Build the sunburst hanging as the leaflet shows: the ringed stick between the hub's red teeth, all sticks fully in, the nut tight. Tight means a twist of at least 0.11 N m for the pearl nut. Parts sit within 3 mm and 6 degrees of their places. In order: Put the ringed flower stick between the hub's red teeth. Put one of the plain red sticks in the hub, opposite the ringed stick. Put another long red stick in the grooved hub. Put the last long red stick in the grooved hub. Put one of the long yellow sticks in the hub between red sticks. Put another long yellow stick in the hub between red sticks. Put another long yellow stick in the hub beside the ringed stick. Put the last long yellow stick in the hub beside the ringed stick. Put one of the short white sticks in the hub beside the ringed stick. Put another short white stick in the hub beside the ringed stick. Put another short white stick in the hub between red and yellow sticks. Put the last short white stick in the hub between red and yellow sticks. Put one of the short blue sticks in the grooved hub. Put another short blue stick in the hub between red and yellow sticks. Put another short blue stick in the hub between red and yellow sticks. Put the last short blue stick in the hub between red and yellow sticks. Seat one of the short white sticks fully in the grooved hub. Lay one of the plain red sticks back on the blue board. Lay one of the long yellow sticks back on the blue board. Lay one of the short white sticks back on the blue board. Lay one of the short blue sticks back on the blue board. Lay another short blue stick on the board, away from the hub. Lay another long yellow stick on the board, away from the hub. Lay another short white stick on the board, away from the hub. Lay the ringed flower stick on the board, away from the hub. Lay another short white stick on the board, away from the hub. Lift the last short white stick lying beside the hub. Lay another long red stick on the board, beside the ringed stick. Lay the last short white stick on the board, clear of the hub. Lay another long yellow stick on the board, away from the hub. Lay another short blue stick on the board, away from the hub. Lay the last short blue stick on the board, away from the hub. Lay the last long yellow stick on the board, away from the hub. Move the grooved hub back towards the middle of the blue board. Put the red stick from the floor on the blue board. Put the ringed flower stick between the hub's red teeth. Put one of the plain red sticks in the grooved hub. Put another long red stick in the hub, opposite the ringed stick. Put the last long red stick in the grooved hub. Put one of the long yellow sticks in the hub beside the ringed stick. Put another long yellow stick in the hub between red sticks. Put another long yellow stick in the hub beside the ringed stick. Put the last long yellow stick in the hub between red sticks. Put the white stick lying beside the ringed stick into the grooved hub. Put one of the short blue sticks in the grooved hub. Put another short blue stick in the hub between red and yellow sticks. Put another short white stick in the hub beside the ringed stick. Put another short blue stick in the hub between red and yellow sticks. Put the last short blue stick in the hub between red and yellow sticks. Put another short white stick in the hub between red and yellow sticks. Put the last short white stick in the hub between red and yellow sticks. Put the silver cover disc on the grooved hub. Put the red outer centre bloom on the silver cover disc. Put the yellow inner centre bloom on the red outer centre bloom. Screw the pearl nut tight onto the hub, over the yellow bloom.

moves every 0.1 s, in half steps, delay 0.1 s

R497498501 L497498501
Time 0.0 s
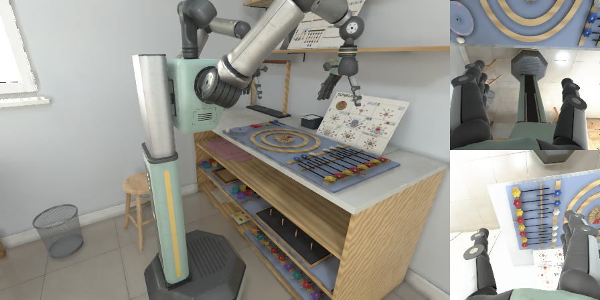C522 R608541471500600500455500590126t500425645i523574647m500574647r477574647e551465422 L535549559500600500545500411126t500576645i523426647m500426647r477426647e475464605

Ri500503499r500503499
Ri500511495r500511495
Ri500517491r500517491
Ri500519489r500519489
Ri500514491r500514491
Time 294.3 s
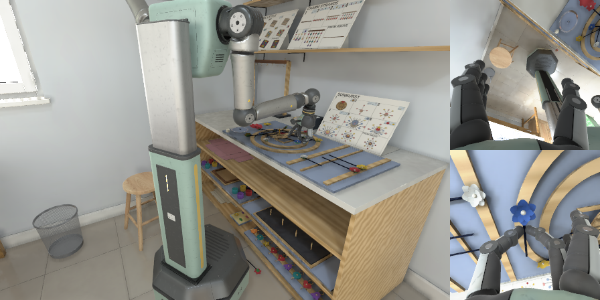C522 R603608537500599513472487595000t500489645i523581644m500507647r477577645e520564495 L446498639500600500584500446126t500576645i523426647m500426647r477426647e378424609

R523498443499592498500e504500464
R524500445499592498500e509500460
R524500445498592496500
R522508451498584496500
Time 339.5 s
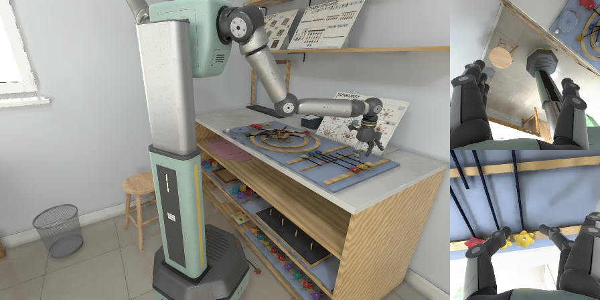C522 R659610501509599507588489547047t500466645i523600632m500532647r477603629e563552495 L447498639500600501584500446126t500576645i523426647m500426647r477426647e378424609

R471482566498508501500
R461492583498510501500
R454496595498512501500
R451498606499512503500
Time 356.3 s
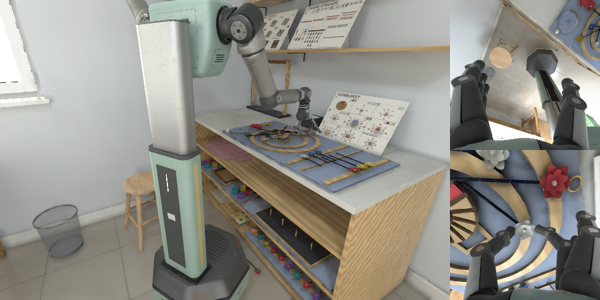C522 R620612591510599501599489510032t500474645i523587640m500524647r477590639e552550524 L447498639500600500584500446126t500576645i523426647m500426647r477426647e378424609

R503476487500518500500
R503482480501530502500
R507488474501544502500
R508494467501554502500
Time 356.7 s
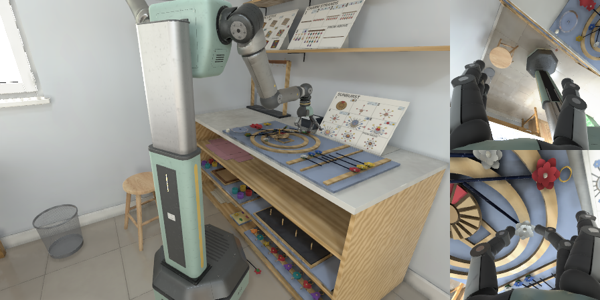C522 R621607587510600499599490487032t500474645i523587640m500524647r477590639e553550523 L446498639500600500584500446126t500576645i523426647m500426647r477426647e378424609

R509498460501566502500
R509498453500580500500
R510498450500588500500
R511498447502590499500
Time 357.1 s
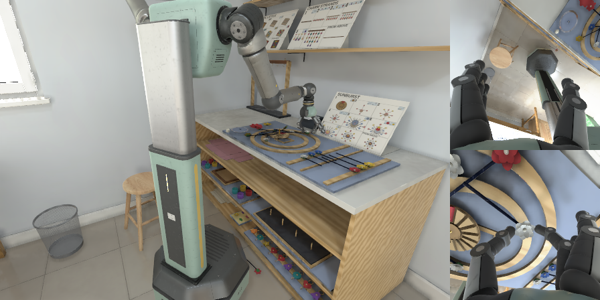C522 R623607579508600496581491442032t500474645i523587640m500524647r477590639e556551520 L447498639500600500584500446126t500576645i523426647m500426647r477426647e378424609

R512500444502592499500
R510500445502592499500
R510498445500590500500
R510498445500590500500
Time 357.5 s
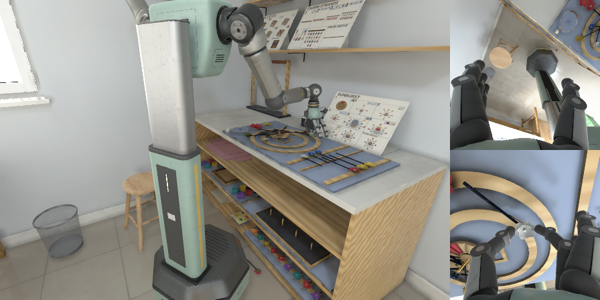C522 R625607568505600494523493403032t500474645i523587640m500524647r477590639e559550516 L447498639500600500584500446126t500576645i523426647m500426647r477426647e378424609

R511498447501590497500
R510498445501592497500e515498477
R510498445499594498500e508504467
R510498445499592498500e504506469
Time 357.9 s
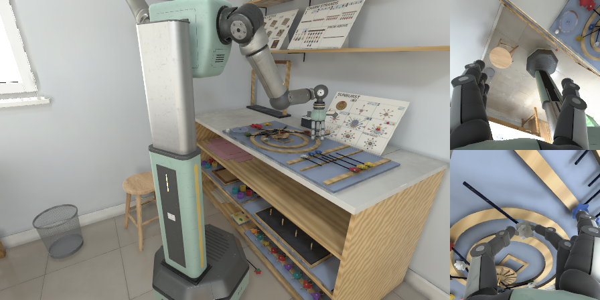C522 R627607556501600494455495411032t500474645i523587640m500524647r477590639e562550510 L447498639500600500584500446126t500576645i523426647m500426647r477426647e378424609

R510498445499592498500e505504470
R511498447499592498500e504504473
R510500450498588496500e508500476
R511500452498582496500e508500480
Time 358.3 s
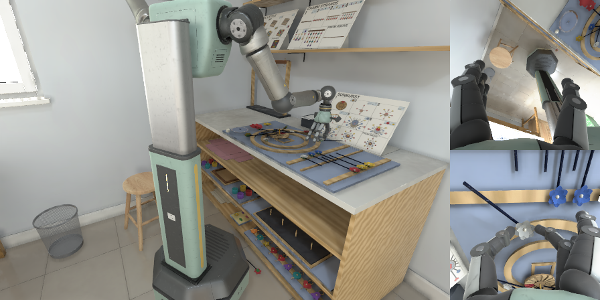C522 R630607545498600493408496460032t500474645i523587640m500524647r477590639e564551503 L447498639500600500584500446126t500576645i523426647m500426647r477426647e378424609

R508506458499572498500e505498488
R506512463497562499500e501500497
R503516471497548499500e494502505
R502520479499534498500
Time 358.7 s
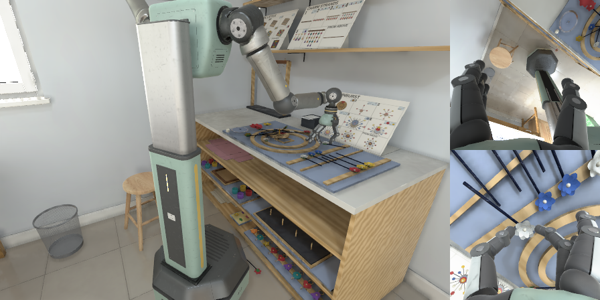C522 R632609536496600494401497512032t500474645i523587640m500524647r477590639e563551501 L447498639500600500584500446126t500576645i523426647m500426647r477426647e378424609

R501518484499522498500
R498510492500512500500
R498504496
hold
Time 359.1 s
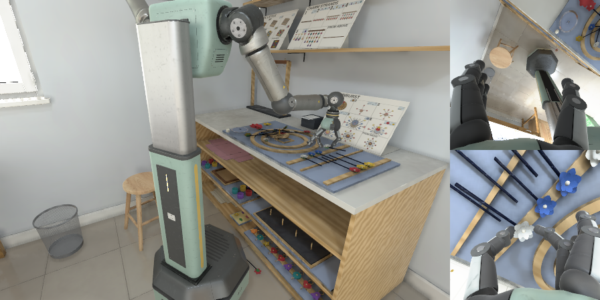C522 R632613534495600495404497526030t500475645i523587640m500523646r477590639e562552503 L447498639500600500584500446126t500576645i523426647m500426647r477426647e378424609

hold
hold
hold
hold
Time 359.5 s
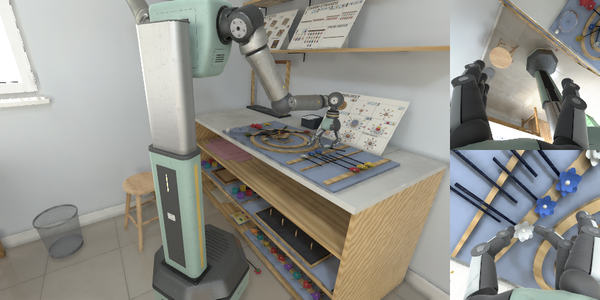C522 R632613534495600494404497526030t500475645i523587640m500523646r477590639e562552503 L447498639500600500584500446126t500576645i523426647m500426647r477426647e378424609

hold
hold
hold
hold
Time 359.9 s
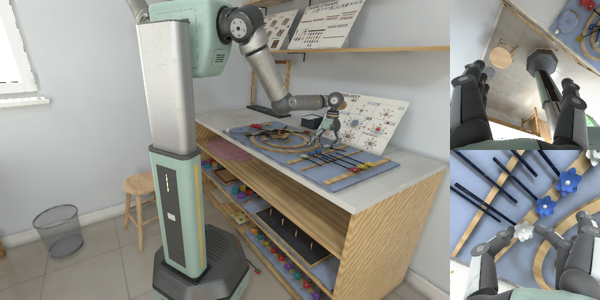C522 R632613534495600494404497526030t500475645i523587640m500523646r477590639e562552503 L447498639500600500584500446126t500576645i523426647m500426647r477426647e378424609

hold
hold
hold
R499498498
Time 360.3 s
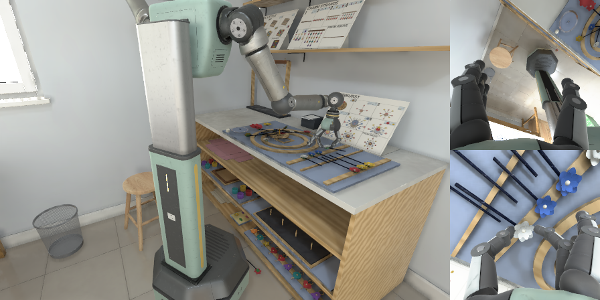C522 R632613534495600494404497526030t500475645i523587640m500523646r477590639e562552503 L447498639500600500584500446126t500576645i523426647m500426647r477426647e378424609

hold
hold
hold
hold
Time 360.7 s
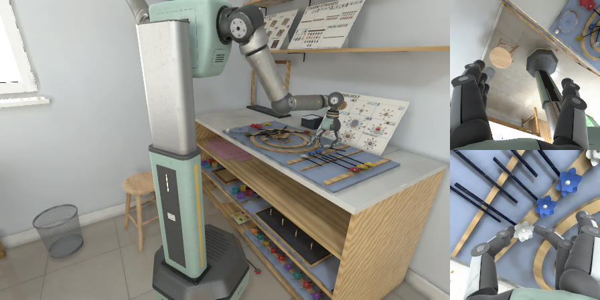C522 R632613534495600494404497526030t500475645i523587640m500523646r477590639e562552503 L447498639500600500584500446126t500576645i523426647m500426647r477426647e378424609

R498508501498504505500
R497516504497508508500
R497518504499506507500
R496516502
